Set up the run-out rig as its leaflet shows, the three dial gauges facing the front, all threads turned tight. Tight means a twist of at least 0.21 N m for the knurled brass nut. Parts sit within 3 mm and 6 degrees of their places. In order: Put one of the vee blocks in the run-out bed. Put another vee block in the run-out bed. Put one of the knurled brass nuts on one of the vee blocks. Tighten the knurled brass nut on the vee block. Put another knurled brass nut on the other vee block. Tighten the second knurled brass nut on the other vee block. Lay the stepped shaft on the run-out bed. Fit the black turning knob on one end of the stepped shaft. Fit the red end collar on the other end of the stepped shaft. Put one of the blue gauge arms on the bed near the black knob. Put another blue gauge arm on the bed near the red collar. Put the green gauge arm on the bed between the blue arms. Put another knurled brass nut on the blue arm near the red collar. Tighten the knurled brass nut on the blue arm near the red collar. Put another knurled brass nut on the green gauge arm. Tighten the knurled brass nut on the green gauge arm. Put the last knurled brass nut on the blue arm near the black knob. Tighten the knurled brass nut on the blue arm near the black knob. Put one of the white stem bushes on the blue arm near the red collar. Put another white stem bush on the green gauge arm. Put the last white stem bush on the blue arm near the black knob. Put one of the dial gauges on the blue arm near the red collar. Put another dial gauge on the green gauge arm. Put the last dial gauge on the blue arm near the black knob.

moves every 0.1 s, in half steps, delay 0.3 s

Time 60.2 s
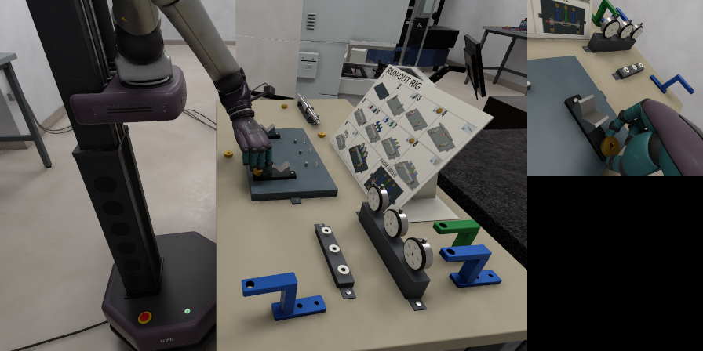C533 R500602415502600501554500416009t509529625i522563626m507543570r490541563l478540557e452481400

Rt502498499i497503499
Rt501496500i497505500
Rt499496500i499505500
Rt493498500i506502500
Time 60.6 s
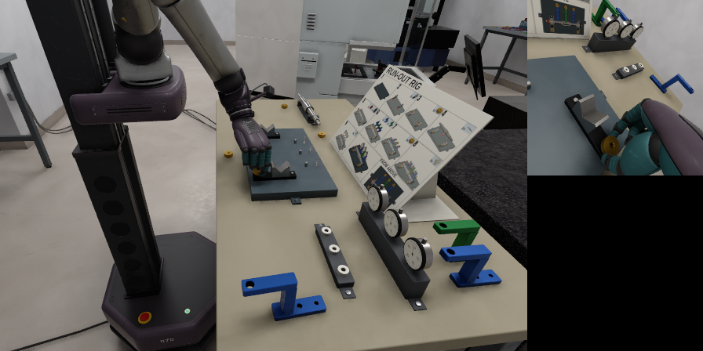C533 R499602415502600501554500416011t515528625i517564626m507543570r490541563l478540557e452481400

Rt486503500i513497500
Rt484507500i516493500
Rt489509500i511492500
Rt499511499i501489498
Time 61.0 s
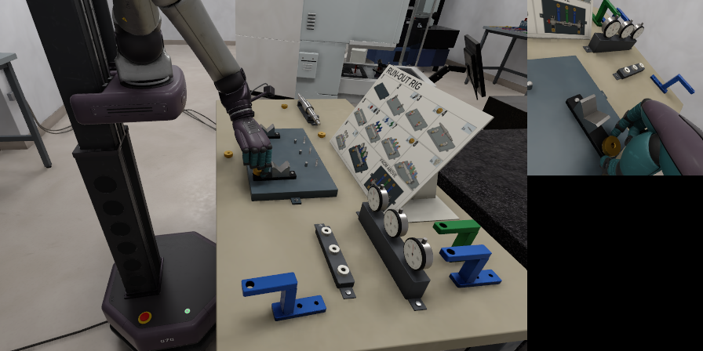C533 R500602415501600502554501416017t514524625i516569626m507543570r490541563l478540557e452481400

Rt509515498i493485496
Rt514517497i491483494
Rt516510499i493487495
Ri493487495
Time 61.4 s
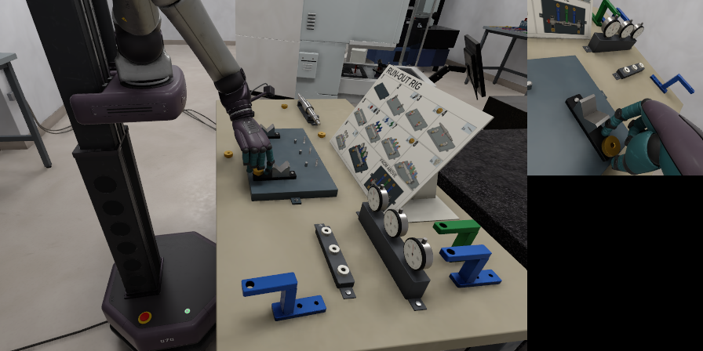C533 R500602415501600502554501416004t499532625i531560625m507543570r490541563l478540557e452481400

Rt516511498i492487495
Rt515513496i492486494
Rt514515495i492486493
Rt514517494
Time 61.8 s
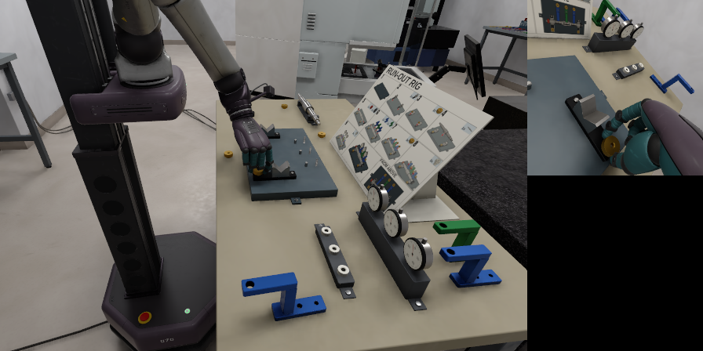C533 R499602415502600501554500416004t504532625i528559626m507543570r490541563l478540557e452481400

Ri495484493
Rt511520493i497483494
Rt510520493
Rt503499499i497501500
